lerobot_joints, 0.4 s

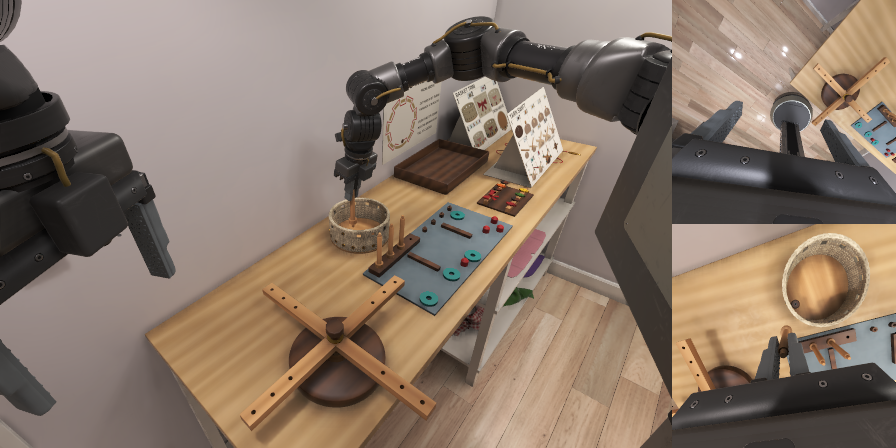R joints 95 50 -114 81 -65 -4 -29, 591 -479 1037, 18 -10 -98, -50 -87 0, 13. L joints 134 15 -131 74 -77 48 139, 587 236 1352, 0 0 -100, 0 -100 0, 110. Torso joints 896. Camera 367 357 1552, 25 -78 -58, -96 -28 -5
{"right_j1.pos": 94.9, "right_j2.pos": 50.1, "right_j3.pos": -113.9, "right_j4.pos": 80.5, "right_j5.pos": -64.8, "right_j6.pos": -4.0, "right_j7.pos": -29.3, "right_grip.pos": 12, "left_j1.pos": 133.9, "left_j2.pos": 14.6, "left_j3.pos": -131.0, "left_j4.pos": 74.4, "left_j5.pos": -77.4, "left_j6.pos": 47.5, "left_j7.pos": 139.4, "left_grip.pos": 100, "t1.pos": 895.5}

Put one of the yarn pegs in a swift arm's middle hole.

{"right_j1.pos": 93.2, "right_j2.pos": 38.5, "right_j3.pos": -112.1, "right_j4.pos": 77.8, "right_j5.pos": -65.1, "right_j6.pos": -4.2, "right_j7.pos": -26.6, "right_grip.pos": 0, "left_j1.pos": 134.0, "left_j2.pos": 14.7, "left_j3.pos": -130.9, "left_j4.pos": 74.5, "left_j5.pos": -77.4, "left_j6.pos": 47.5, "left_j7.pos": 139.5, "left_grip.pos": 100, "t1.pos": 895.1}
